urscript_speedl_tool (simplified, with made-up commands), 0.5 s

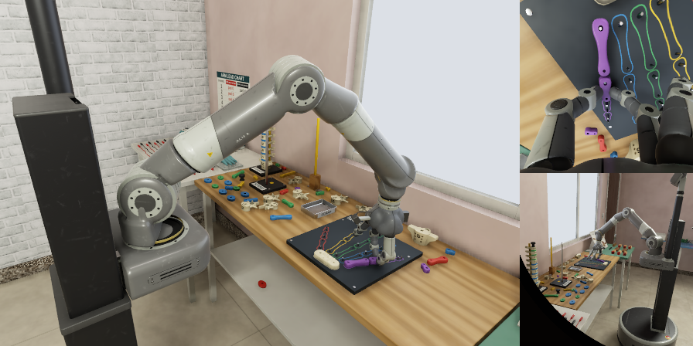R 361 605 843, -1 100 5, -8 -5 100, 9, tips 0 -18 175, 30 114 166, 0 15 178, -30 114 166. Base. Camera 644, 0 37 93, 100 0 0

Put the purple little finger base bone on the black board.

speedl(in_tool([0.000, 0.000, -0.001, 0.00, 0.00, 0.00]), a=5)
rq_move(239)
set_thumb([0.000, -0.006, 0.001])
set_index([0.000, -0.008, 0.009])
set_middle([0.000, 0.009, 0.003])
set_ring([0.000, -0.009, 0.009])
set_base([0.000, 0.000, 0.000])
